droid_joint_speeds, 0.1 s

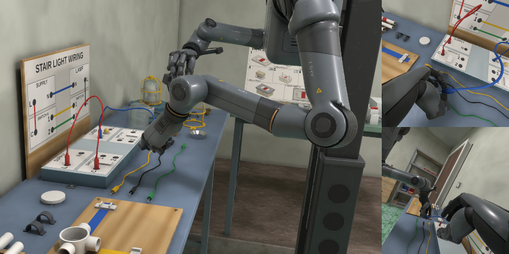R joints -16 59 -6 137 108 -45 -46, 373 -110 1103, 2 58 -81, 38 75 54, 27, tips 17 25 124, 25 69 125, 6 68 125, -13 40 67. L joints -20 27 -29 129 14 -70 88, 392 115 956, -3 -70 -71, -70 -49 52, 0, tips 17 -41 106, 25 -62 107, 6 -45 63, -14 -42 56. Torso joints 832. Base. Camera 194 1232 1366, 10 -95 -30, -99 -12 6

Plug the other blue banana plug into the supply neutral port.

[0.05, 0.00, -0.09, 0.02, -0.08, 0.06, 0.07, 0.73, 0.000, 0.000, 0.000, 0.000, 0.000, 0.000, 0.000, 0.000, 0.000, 0.000, 0.000, 0.000, 0.10, 0.29, 0.26, -0.04, 1.09, 0.37, -0.74, 0.99, 0.000, 0.000, 0.000, 0.000, 0.000, 0.000, 0.000, 0.000, 0.000, 0.000, 0.000, 0.000, 0.000, 0.000, 0.000, 0.00]
